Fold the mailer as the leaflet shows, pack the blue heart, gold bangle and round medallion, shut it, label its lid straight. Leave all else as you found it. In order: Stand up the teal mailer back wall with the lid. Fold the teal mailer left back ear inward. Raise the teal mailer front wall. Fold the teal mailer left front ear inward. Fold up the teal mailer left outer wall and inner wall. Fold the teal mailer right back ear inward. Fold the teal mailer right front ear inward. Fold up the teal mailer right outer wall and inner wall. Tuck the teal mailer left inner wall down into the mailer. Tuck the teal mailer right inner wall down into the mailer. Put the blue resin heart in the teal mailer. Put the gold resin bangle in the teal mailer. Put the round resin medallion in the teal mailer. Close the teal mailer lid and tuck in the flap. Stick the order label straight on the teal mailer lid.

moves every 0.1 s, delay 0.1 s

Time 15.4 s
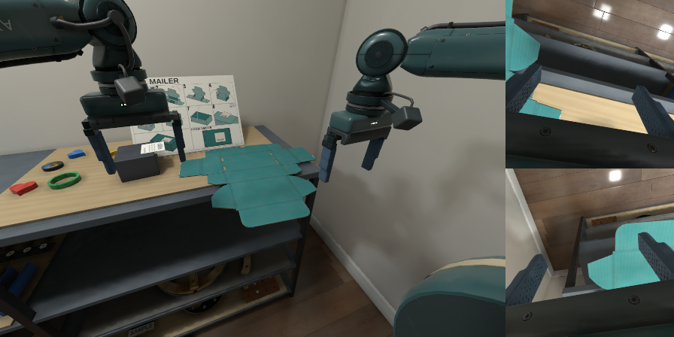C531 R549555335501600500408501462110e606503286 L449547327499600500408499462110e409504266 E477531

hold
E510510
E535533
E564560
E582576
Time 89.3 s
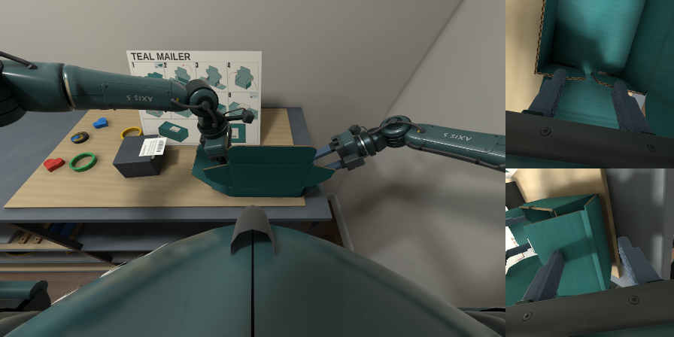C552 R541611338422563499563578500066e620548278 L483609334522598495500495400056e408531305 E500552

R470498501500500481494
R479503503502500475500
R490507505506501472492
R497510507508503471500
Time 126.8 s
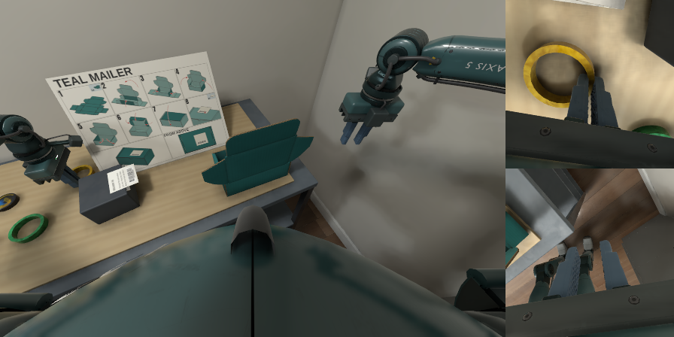C552 R564590342500600502600500501026e614524286 L363624329500600499530500405005e369540261 E500552

L507447499500493500500
L516441497500485500500
L530443497500471500500
L543448496500459499500
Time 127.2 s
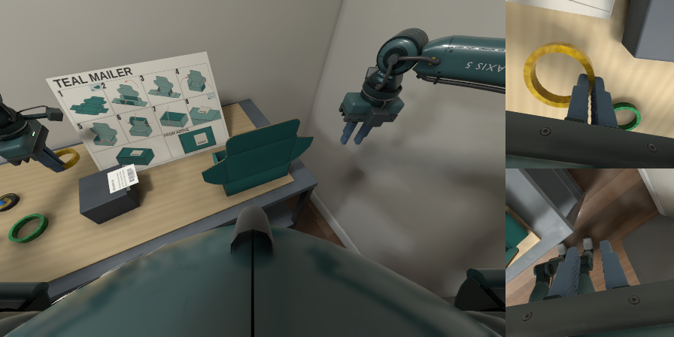C552 R564590342500600502600500501026e614524286 L368601329499600501545501411005e367536255 E500552

L551453496499453499500
L555458498499452499500e504488510
L561469502499455500500e506487518
L564480505500458500500e510485526
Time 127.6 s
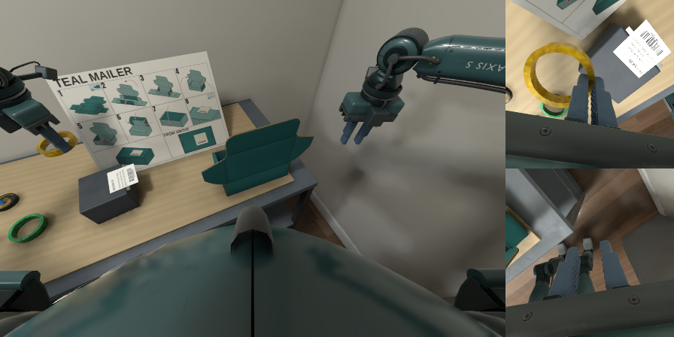C552 R564589342500600502600500501026e614523286 L389582328500600500591500458005e367532256 E500552

L566491508500461499500e513486531
L567499510500465499500
L567506511500468499500
L566510512500471499500
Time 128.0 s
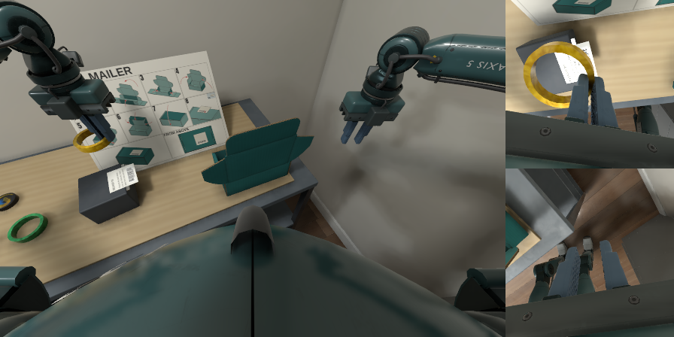C552 R564589342500600502600500501026e614523286 L417578331500600500599500511005e372526269 E500552

L564513513500473499500
L563515514500474500500
L562517514500476500500e538498540
L561518514501477499500e543499538
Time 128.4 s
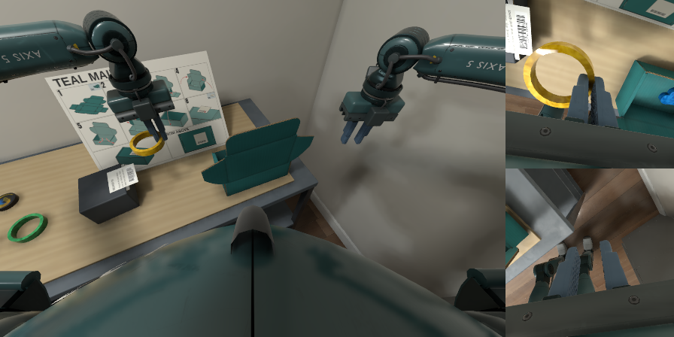C552 R564589342500600502600500501026e614523286 L445584337499600499587501549005e385524287 E500552

L561518514501477499500
L561519513500477500500
L561518513500477500500
L559519513500478499500
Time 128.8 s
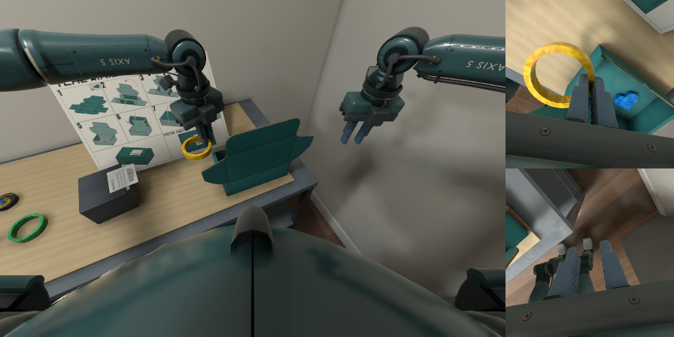C552 R564589342500600502600500501026e614523286 L471592342499600499566501575005e405525303 E500552

L551521512501481499500
L539522509501485500500
L521515505501492500500
L506505502
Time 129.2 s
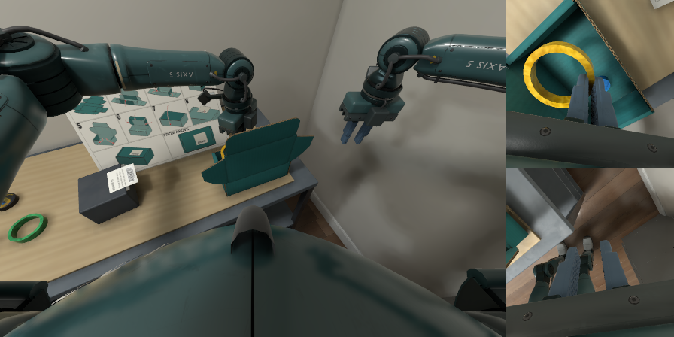C552 R564589342500600502600500501026e614523286 L490601347500600500546500589005e425530311 E500552

hold
hold
L499519501
L499539501
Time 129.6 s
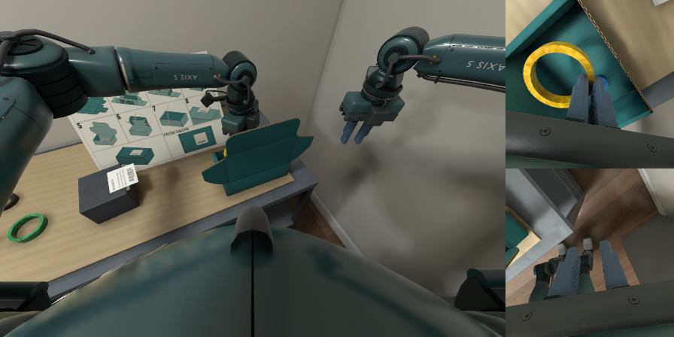C552 R564589342500600502600500501026e614523286 L491602347500600501545499589005e427531311 E500552

L499547501
L499541501
L499531500
L500521500500500500515
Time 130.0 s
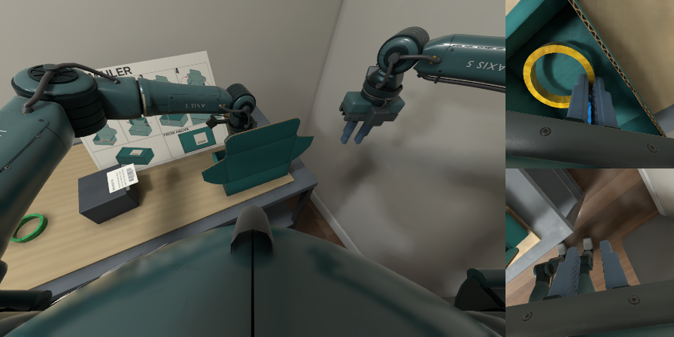C552 R564589342500600502600500501026e614523286 L490620347500600500545500589005e429540312 E500552

L500510500
hold
hold
hold
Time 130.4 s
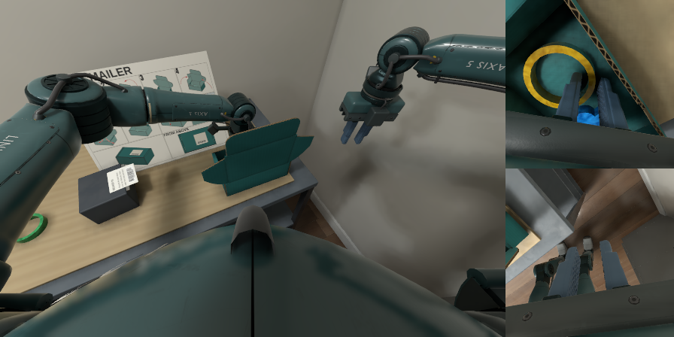C552 R564589342500600502600500501026e614523286 L490624347500600500545500589020e430544312 E500552

hold
L500497500
L500480500
L499459500e494474501
L498442500
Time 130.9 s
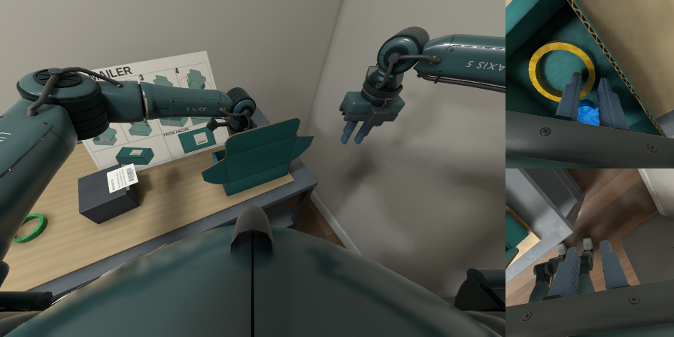C552 R564589342500600502600500501026e614523286 L490618348500600500545500589020e429542311 E500552

L492438498500499500540
L469456494500499501540
L445480490500499502540
L432495487500498502540
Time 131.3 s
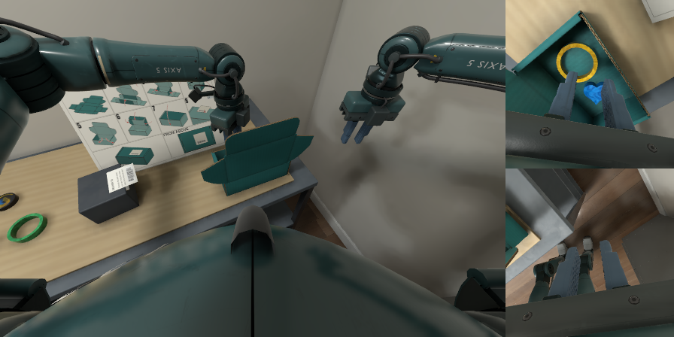C552 R564589342500600502600500501026e614523286 L481597346499600501544500590035e421528310 E500552

L430499487500498502540
L430500487501499502500
L430500486501499502500e450498464
L430501486500498502500e455497461
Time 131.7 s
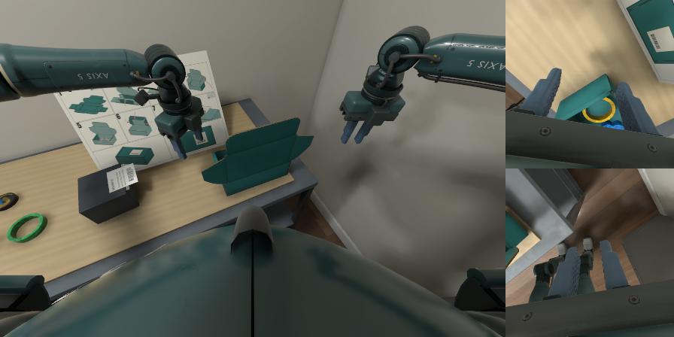C552 R564589342500600502600500501026e614523286 L452596340497600502542499591071e397526298 E500552

L431501487500498503500e460502460
L431502487500498503500e464506458
L432503487e467507455
L432504487501499502500e473509457
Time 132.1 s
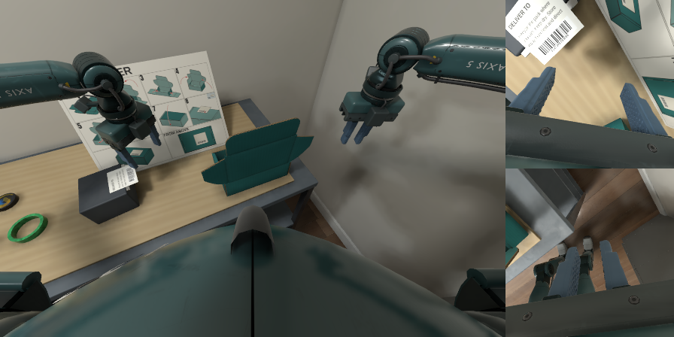C552 R564589342500600502600500501026e614523286 L423597334494600502540500592079e379527280 E500552

L433505486501498503500e478509459
L433507486500498503500e482508460
L434507487500498502500
L435508487501498502500
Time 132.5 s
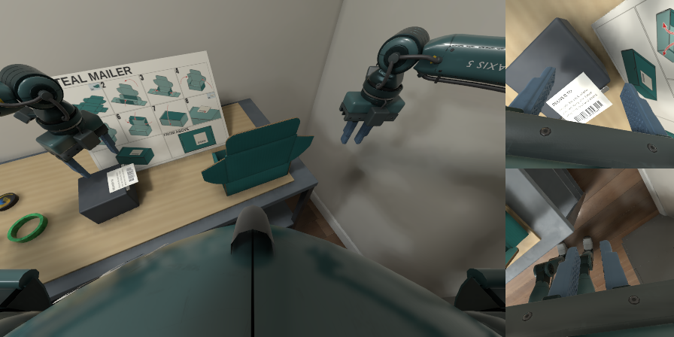C552 R564589342500600502600500501026e614523286 L394599328491600503538500593079e369531262 E500552

L435509486501498503500
L435510487
L436510488501499502500
L437512487501499502500
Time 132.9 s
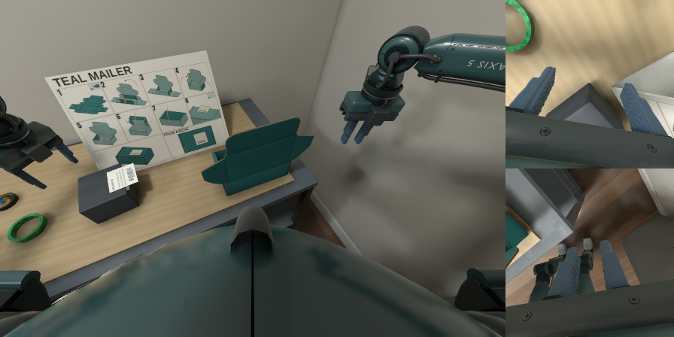C552 R564589342500600502600500501026e614523286 L367603323489599504536500593079e365535248 E500552

L437512487501498503500
L437512487
L438511488501499502500
L438512488501498502500
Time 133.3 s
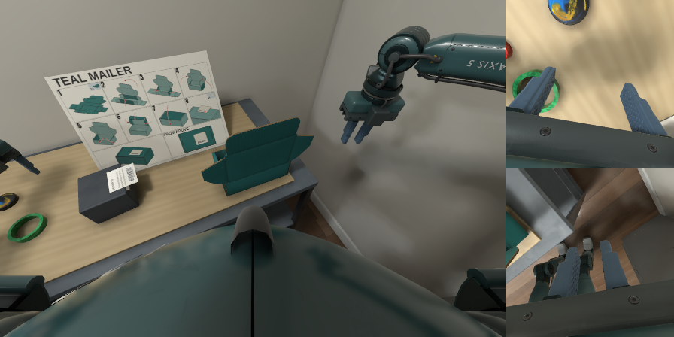C552 R564589342500600502600500501026e614523286 L336609316486599505534500594079e364537244 E500552

L442511489501498502500
L464506494e501498512
L488502499e500498506
Le499499502
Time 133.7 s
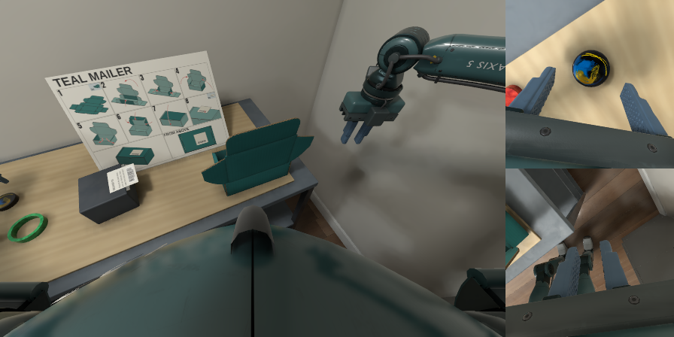C552 R564589342500600502600500501026e614524286 L320613313484599505532500595079e365538248 E500552

L501500501500500501500
hold
hold
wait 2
L501500500
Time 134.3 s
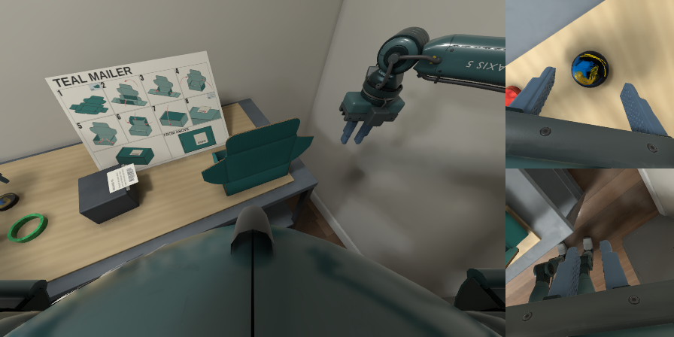C552 R564589342500600502600500501026e614523286 L320612313483598505532500595079e365537248 E500552

L501501500
hold
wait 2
L498515501
L496528503
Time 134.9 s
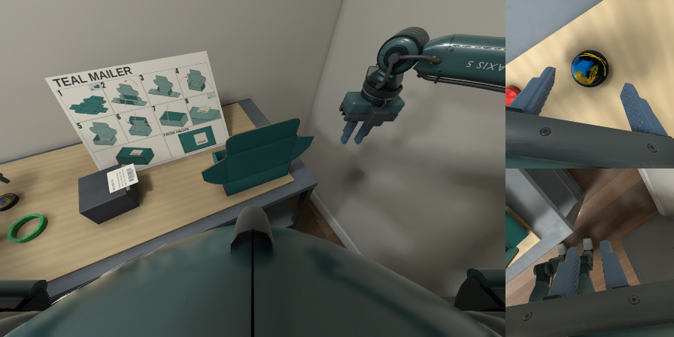C552 R564589342500600502600500501026e614523286 L320613313483598506532500595079e365537248 E500552

L495529503
L496522502500501500460
L498511500500501500460
L500503500501500500460
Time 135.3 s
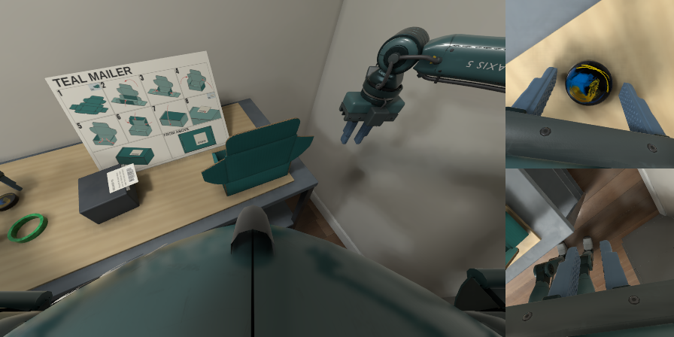C552 R564589342500600502600500501026e614523286 L318624314484599505533500595071e367540254 E500552

L500500500501500500460
L500500500500500500460
L500500500500500500490
L500500500500500500490
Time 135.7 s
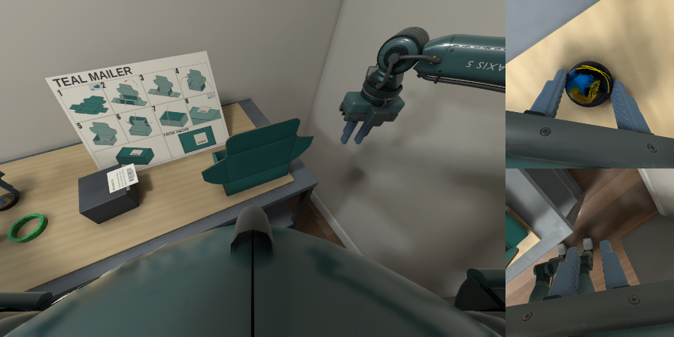C552 R564589342500600502600500501026e614523286 L318624314484598506532500595053e367540254 E500552

L500500500500500500490
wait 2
L500497500
L501482499
L504465499
L516455499
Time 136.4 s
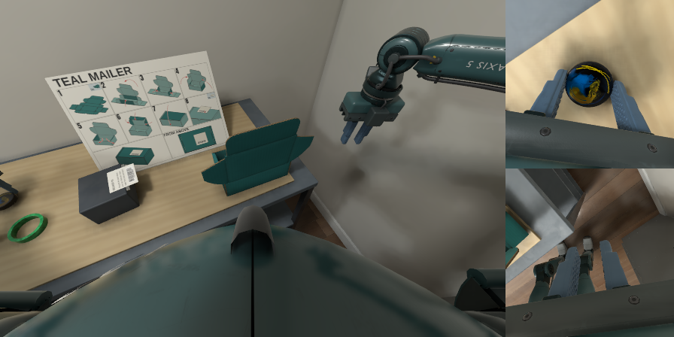C552 R564589342500600502600500501026e614523285 L318621314484598506533500595053e366539253 E500552

L529455500499502499500
L543469504498505499500
L555485509498507499500
L561495511498508499500
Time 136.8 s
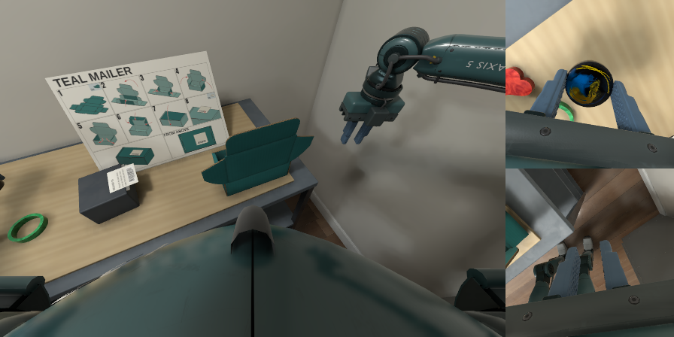C552 R564589342500600502600500501026e614523286 L330604314484599506536500593053e364537242 E500552

L562497512499508498500
L562497512499508498500
L562498512498508498500
L562498512498508498500e502494518
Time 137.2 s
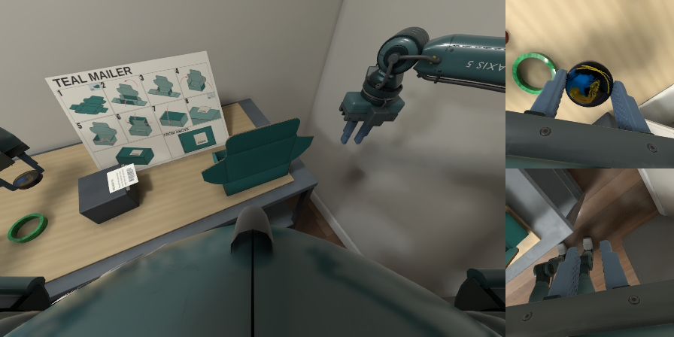C552 R564589342500600502600500501026e614523286 L356602319486599506546501589053e364537242 E500552

Re499498500 L562497512499508498500e503492521
L562497512499508498500e505491525
L562496512499508498500e507493530
L562496511498509498500e510490534
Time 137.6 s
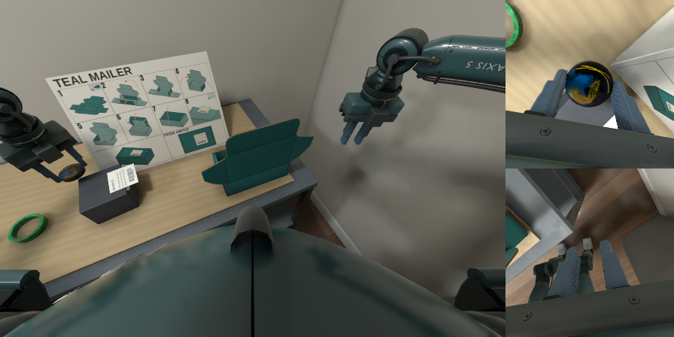C552 R564589342500600502600500501026e614523286 L382601324489599506557502582053e366534251 E500552

L562497511499509498500
L562496512499508498500
L562497512499508498500
L562497512499508498500
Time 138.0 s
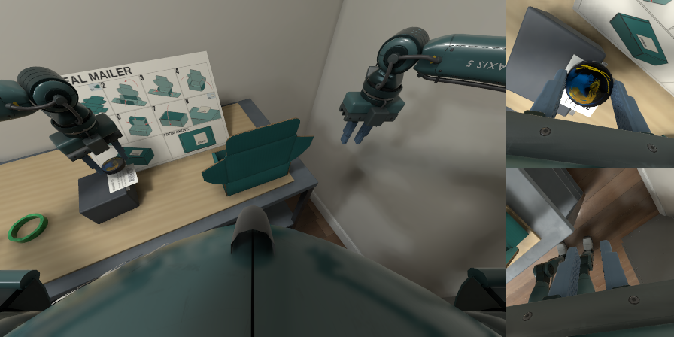C552 R564589342500600502600500501026e614523286 L409599329492600505566502575053e371530267 E500552

L562497512499508498500e528491542
L562496511499508498500e532490541
L562496511499508498500
L562496511499508498500
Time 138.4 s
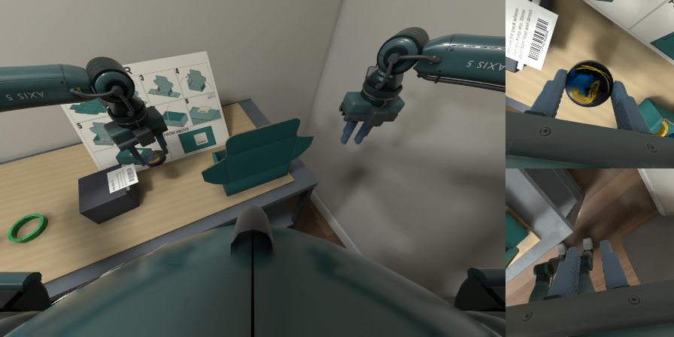C552 R564589342500600502600500501026e614523286 L435598334494600504575502566053e383526285 E500552

L562496511499508498500
L562496511499508498500
L562497510499508499500
L562496511499508499500e550498525
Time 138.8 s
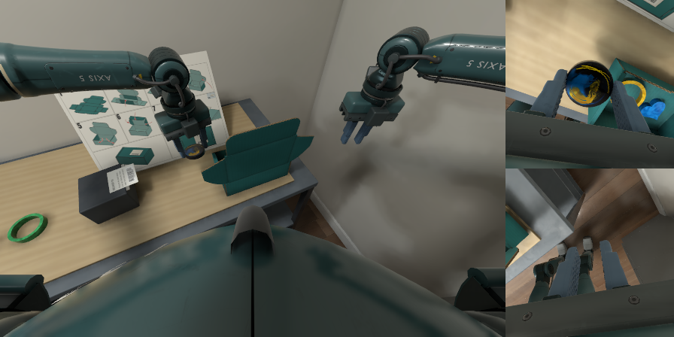C552 R564589342500600502600500501026e614523286 L461596339497600502582502557053e400526300 E500552

L561496511499508498500e551500521
L561496511499508498500e553501517
L560498509499508498500
L552503508500507498500
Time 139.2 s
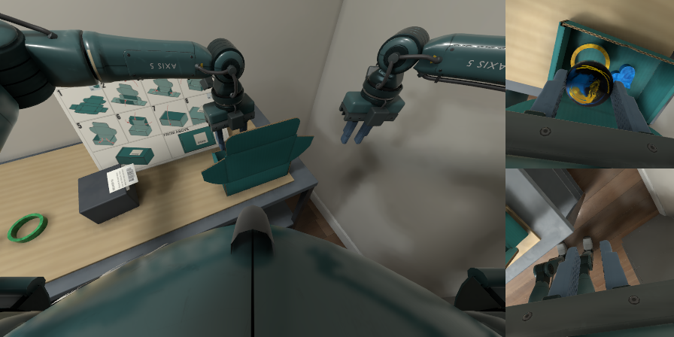C552 R564589342500600502600500501026e614523286 L487595344498600500588501547053e423526310 E500552

L540507507500505498500
L522506505500503499500
hold
hold
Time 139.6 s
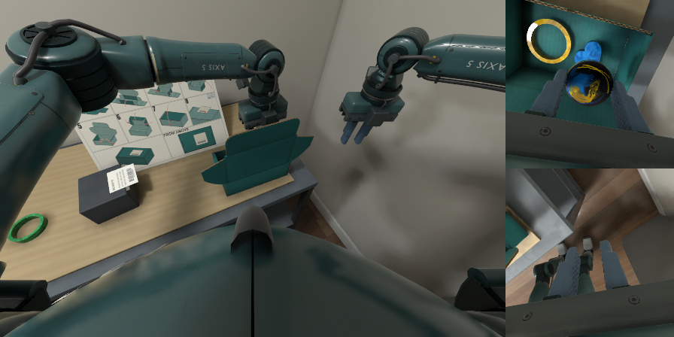C552 R564589342500600502600500501026e614523286 L505597347500600500592500539053e439529312 E500552

hold
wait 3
L499500500
hold
hold
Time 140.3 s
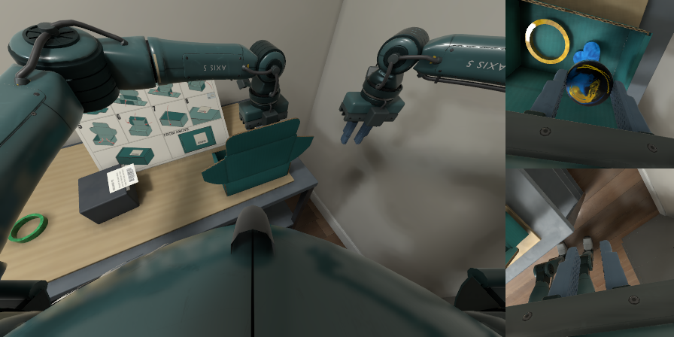C552 R564589342500600502600500501026e614523286 L504597347500600500592500539053e439529312 E500552

hold
L500522500
L500543500
L500549499
L500540500
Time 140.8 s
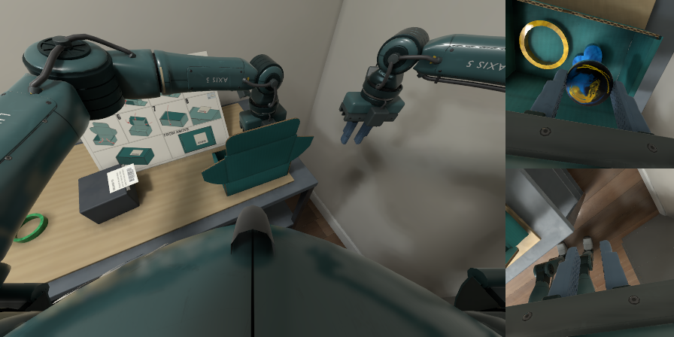C552 R564589342500600502600500501026e614523286 L504606347500600500592500539053e440534313 E500552

L500531499
L500522500500500500510
L500511500
hold
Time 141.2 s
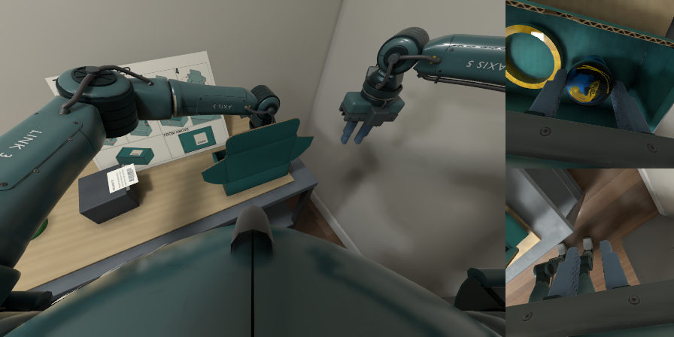C552 R564589342500600502600500501026e614523286 L504620347500600500592500539058e442542313 E500552

L500500500
hold
hold
L500496500
L500478500
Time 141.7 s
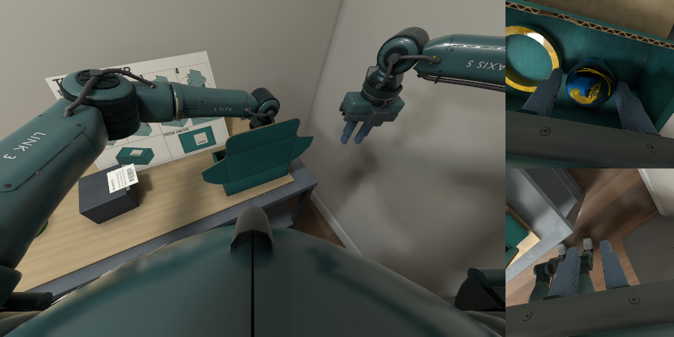C552 R564589342500600502600500501026e614523286 L504620347500600500592500539063e442542312 E500552

L500456500
L500439500
L500436499
L500458500
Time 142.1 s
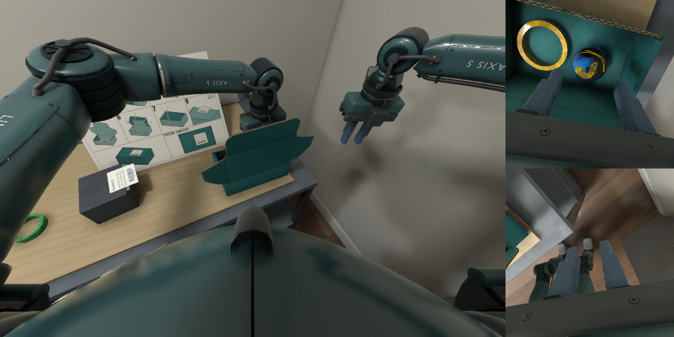C552 R564589342500600502600500501026e614523286 L504601347500600500592500539063e440534313 E500552

L500485500
hold
hold
hold
hold
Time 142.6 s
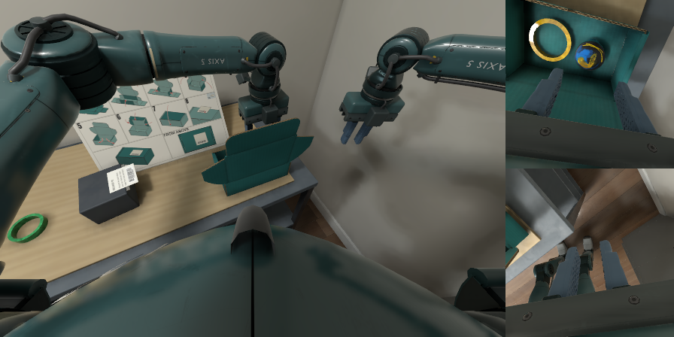C552 R564589342500600502600500501026e614523286 L504593347500600500592500539063e439528312 E500552

hold
L501501499
hold
L500500500
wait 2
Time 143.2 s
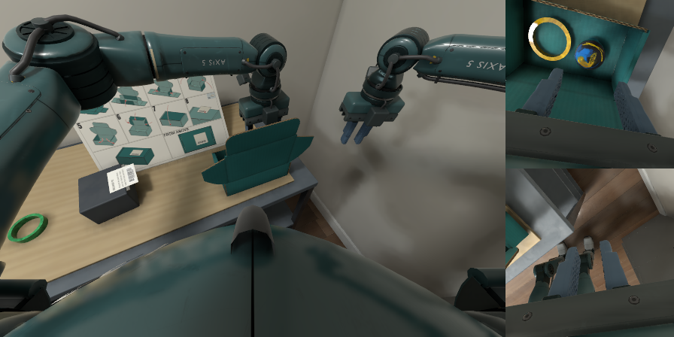C552 R564589342500600502600500501026e614523286 L505594346500600500592500539063e439528312 E500552

L500500500 B500497504
B502491515
B503483528
B504478535
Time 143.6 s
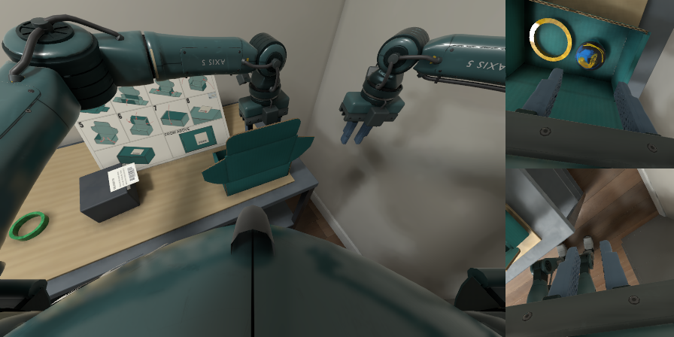C552 R564589342500600502600500501026e614523286 L505594347500600500592500539063e439528313 E500552

B504478534
B503485524
hold
B500499502
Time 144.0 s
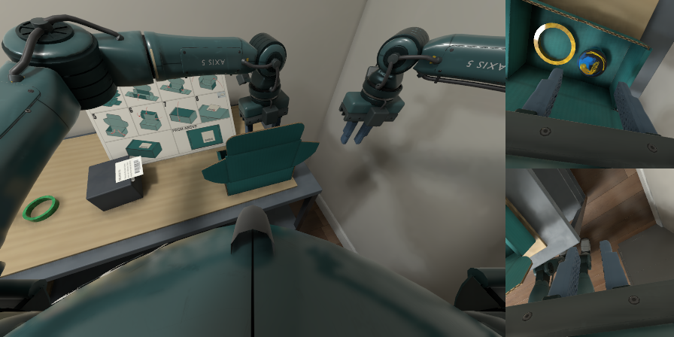C552 R564589342500600502600500501026e613523286 L504594346500600500592500539063e439528312 E500552

B500500501
B500498504
B501497505
B501495507
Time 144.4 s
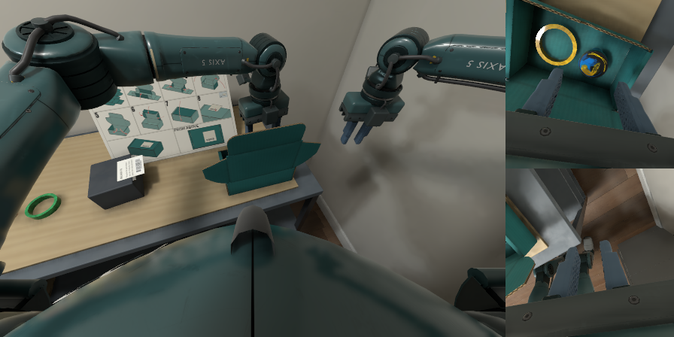C552 R564589342500600502600500501026e614523286 L505594347500600500592500539063e439528312 E500552

B501495508
B501494510
B501493511
B501492512
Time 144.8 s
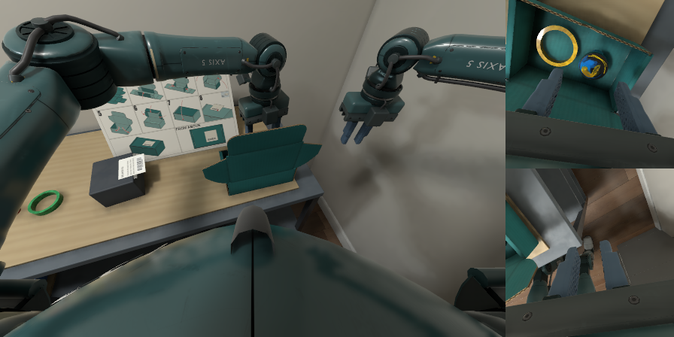C552 R564589342500600502600500501026e614523286 L505594347500600500592500539063e439528312 E500552

B501492513
B501491514
B502491515
B502490516
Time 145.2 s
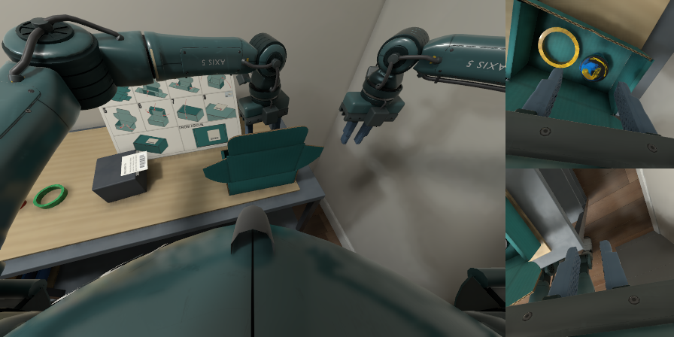C552 R564589342500600502600500501026e614523286 L505594347500600500592500539063e439528312 E500552

B502490516
B502490516
B502490517
B501489518
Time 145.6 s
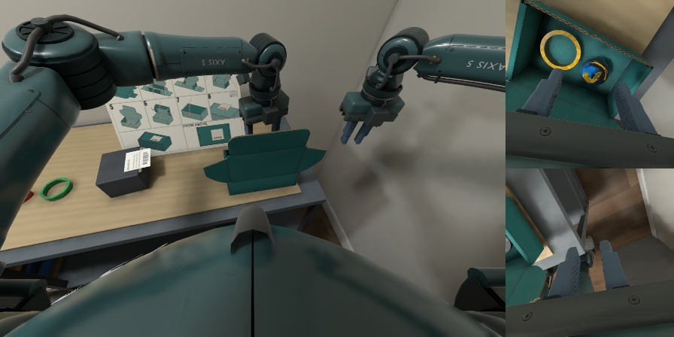C552 R564589342500600502600500501026e614523286 L505594347500600500592500539063e439528312 E500552

B501489518
B502489517
B502489517
B502490517
